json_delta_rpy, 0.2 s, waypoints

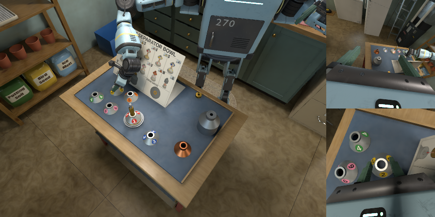R 402 -596 54, 4 -57 -82, -100 -8 0, 49. L 421 184 521, 64 -66 -39, -67 -73 13, 110. Base. Camera 1064 -186 903, -55 -11 -83, -19 98 0

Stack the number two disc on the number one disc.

{"right": {"position": {"x": 0.0, "y": 0.0, "z": 1.6}, "grip": 0.00}, "left": {"position": {"x": -0.4, "y": -0.3, "z": 0.1}, "rotation": {"roll": 0.1, "pitch": 0.1, "yaw": 0.1}}, "base": {"forward": 0.4, "left": 0.3, "turn_left": 0.0}}
